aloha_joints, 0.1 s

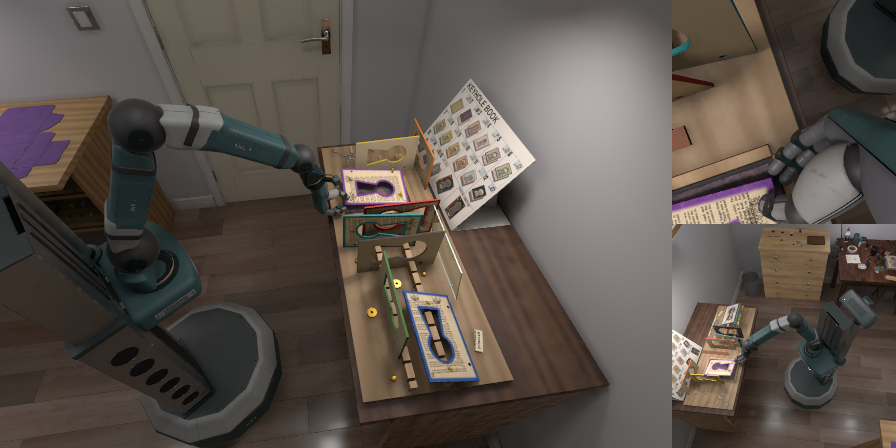R joints 19 20 107 32 169, 595 -196 62, 82 -17 -54, -55 3 -84, 19, tips 15 30 124, 24 63 126, 7 64 125. Torso joints 486. Base. Camera 104 -695 811, 43 47 -77, 72 -69 -2
[0.336, 0.347, 1.876, 0.563, 2.957, 0.19, 0.015, 0.030, 0.124, 0.024, 0.063, 0.126, 0.007, 0.064, 0.125, 0.486, 0.000, 0.000, 0.000]

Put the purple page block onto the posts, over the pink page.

[0.337, 0.333, 1.896, 0.559, 2.956, 0.20, 0.015, 0.030, 0.124, 0.024, 0.064, 0.126, 0.007, 0.064, 0.125, 0.486, 0.000, 0.000, 0.000]
